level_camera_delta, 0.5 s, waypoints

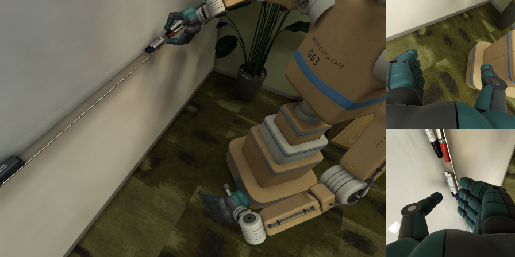R -109 555 999, -81 57 15, 41 73 -55, 41, tips 0 -35 180, 43 31 183, 14 31 183, -14 31 183, -43 31 183. L 144 893 272, -21 73 66, 87 -16 46, 156, tips 0 93 180, 43 -90 184, 14 -90 184, -14 -90 184, -43 -90 184. Camera 1478, 1 82 57, 100 -1 0

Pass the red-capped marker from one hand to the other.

R566520570537506474500t500500500i500500501m500500501r500500501l500500501 L500500500t500500500i500500500m500500500r500500500l500500500
